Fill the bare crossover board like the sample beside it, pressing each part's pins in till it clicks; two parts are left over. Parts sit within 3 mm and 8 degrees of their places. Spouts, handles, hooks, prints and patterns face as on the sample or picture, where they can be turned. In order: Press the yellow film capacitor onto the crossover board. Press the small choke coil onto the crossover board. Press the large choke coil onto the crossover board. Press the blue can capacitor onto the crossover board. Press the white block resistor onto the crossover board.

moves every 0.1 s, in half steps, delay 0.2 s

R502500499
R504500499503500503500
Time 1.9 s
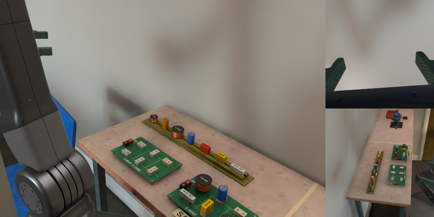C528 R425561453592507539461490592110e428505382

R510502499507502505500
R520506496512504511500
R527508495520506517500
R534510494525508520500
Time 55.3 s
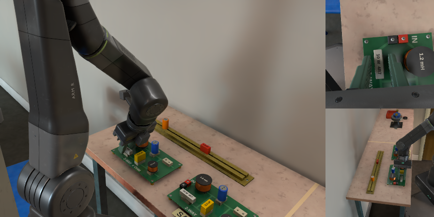C528 R478634431470589534573499568026e454506376

hold
hold
R500486500
R500470500
R497444497
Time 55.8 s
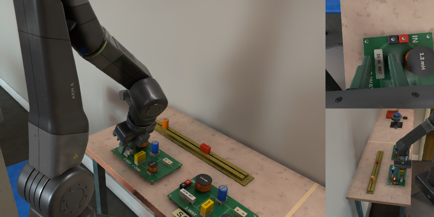C528 R478634431470589534573499568026e453506375

R492422494
R487410488
R481410482
R481424482
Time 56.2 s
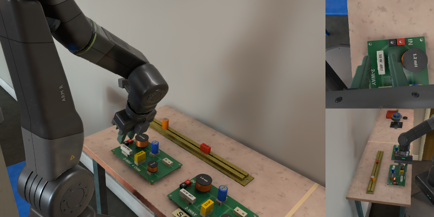C528 R477620430470589534573499568026e442506360

R484450485
R491478492
hold
R501500502
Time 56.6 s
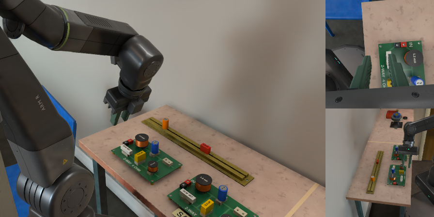C528 R474607427470589534574499568026e435508348

hold
hold
hold
hold
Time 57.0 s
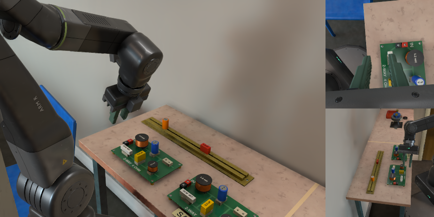C528 R474606426470589534573499568026e435508348

hold
hold
hold
hold
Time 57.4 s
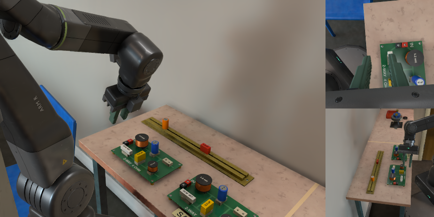C528 R474606426470589534573499568026e435508348

hold
hold
hold
hold
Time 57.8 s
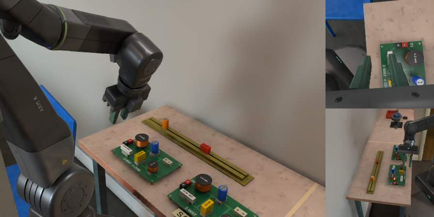C528 R474606426470589534573499568026e435508348

done
